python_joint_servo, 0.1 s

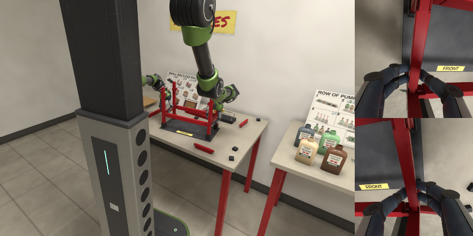R joints 7 25 52 45 -91 84, 567 -190 854, -16 11 -98, -5 -99 -10, 11, tips 0 -16 146, 12 11 146, -12 12 146. L joints 4 25 52 48 -89 81, 573 155 855, -11 -15 -98, 0 -99 15, 11, tips 0 14 145, 12 -14 145, -12 -14 145. Torso joints 761. Base. Camera -633 -518 1477, 81 39 -44, 44 -90 1
right.servo_j([0.121, 0.443, 0.903, 0.781, -1.587, 1.463])
right.gripper.move(0.011)
right.move_thumb(0.000, -0.016, 0.146)
right.move_index(0.012, 0.011, 0.146)
right.move_middle(-0.012, 0.012, 0.146)
left.servo_j([0.073, 0.438, 0.902, 0.834, -1.560, 1.418])
left.gripper.move(0.011)
left.move_thumb(0.000, 0.014, 0.145)
left.move_index(0.012, -0.014, 0.145)
left.move_middle(-0.012, -0.014, 0.145)
torso.move(0.761)
base.move(0.000, 0.000, 0.000)

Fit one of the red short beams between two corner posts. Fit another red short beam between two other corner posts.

right.servo_j([0.122, 0.444, 0.899, 0.781, -1.584, 1.461])
right.gripper.move(0.000)
right.move_thumb(0.000, -0.003, 0.140)
right.move_index(0.012, 0.002, 0.143)
right.move_middle(-0.012, 0.003, 0.142)
left.servo_j([0.074, 0.440, 0.897, 0.835, -1.558, 1.415])
left.gripper.move(0.000)
left.move_thumb(0.000, 0.001, 0.140)
left.move_index(0.012, -0.007, 0.142)
left.move_middle(-0.012, -0.007, 0.142)
